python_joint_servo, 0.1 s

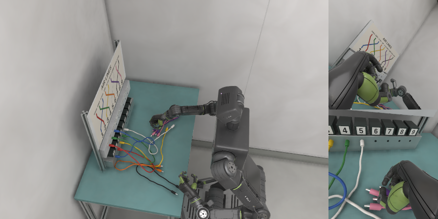R joints 9 33 -18 116 16 -70 69, 488 -215 47, 22 41 -89, 87 -49 -1, 0, tips 18 38 107, 19 56 108, 7 44 74, -10 40 66, -22 39 60. L joints -48 14 28 134 143 -62 -30, 209 181 249, 8 -99 9, -87 -11 -49, 17, tips 17 -25 106, 17 -69 108, 6 -44 75, -10 -40 66, -21 -39 59. Torso joints 455. Base. Camera 167 995 1746, 13 -63 -77, -98 -18 -2
right.servo_j([0.154, 0.577, -0.322, 2.023, 0.283, -1.227, 1.211])
right.gripper.move(0.000)
right.move_thumb(0.018, 0.038, 0.107)
right.move_index(0.019, 0.056, 0.108)
right.move_middle(0.007, 0.044, 0.074)
right.move_ring(-0.010, 0.040, 0.066)
right.move_little(-0.022, 0.039, 0.060)
left.servo_j([-0.843, 0.238, 0.497, 2.344, 2.490, -1.085, -0.532])
left.gripper.move(0.017)
left.move_thumb(0.017, -0.025, 0.106)
left.move_index(0.017, -0.069, 0.108)
left.move_middle(0.006, -0.044, 0.075)
left.move_ring(-0.010, -0.040, 0.066)
left.move_little(-0.021, -0.039, 0.059)
torso.move(0.455)
base.move(0.000, 0.000, 0.000)

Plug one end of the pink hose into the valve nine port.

right.servo_j([0.118, 0.561, -0.333, 1.985, 0.237, -1.152, 1.211])
right.move_thumb(0.018, 0.037, 0.106)
right.move_index(0.018, 0.056, 0.108)
right.move_little(-0.021, 0.039, 0.060)
left.move_thumb(0.017, -0.024, 0.106)
